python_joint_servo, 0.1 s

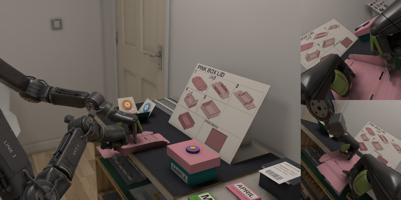R joints 19 29 -48 115 6 -54 43, 460 -38 839, 27 24 -93, 89 32 34, 0, tips 21 44 81, 17 47 124, 6 44 75, -10 40 66, -22 39 60. L joints 42 27 -62 87 35 -32 22, 562 15 823, 24 -28 -93, -76 54 -36, 0, tips 21 -44 80, 17 -47 124, 6 -43 75, -10 -40 66, -23 -39 59. Torso joints 433. Base. Camera 118 -986 1362, 43 84 -32, 89 -46 0
right.servo_j([0.337, 0.511, -0.834, 2.014, 0.105, -0.940, 0.745])
right.gripper.move(0.000)
right.move_thumb(0.021, 0.044, 0.081)
right.move_index(0.017, 0.047, 0.124)
right.move_middle(0.006, 0.044, 0.075)
right.move_ring(-0.010, 0.040, 0.066)
right.move_little(-0.022, 0.039, 0.060)
left.servo_j([0.741, 0.477, -1.078, 1.516, 0.609, -0.560, 0.393])
left.gripper.move(0.000)
left.move_thumb(0.021, -0.044, 0.080)
left.move_index(0.017, -0.047, 0.124)
left.move_middle(0.006, -0.043, 0.075)
left.move_ring(-0.010, -0.040, 0.066)
left.move_little(-0.023, -0.039, 0.059)
torso.move(0.433)
base.move(0.000, 0.000, 0.000)

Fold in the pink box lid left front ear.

right.servo_j([0.387, 0.481, -0.836, 1.954, 0.137, -0.934, 0.726])
right.move_index(0.017, 0.048, 0.125)
left.servo_j([0.737, 0.471, -1.086, 1.498, 0.610, -0.558, 0.388])
left.move_thumb(0.021, -0.045, 0.080)
left.move_index(0.017, -0.047, 0.125)
left.move_middle(0.007, -0.043, 0.075)
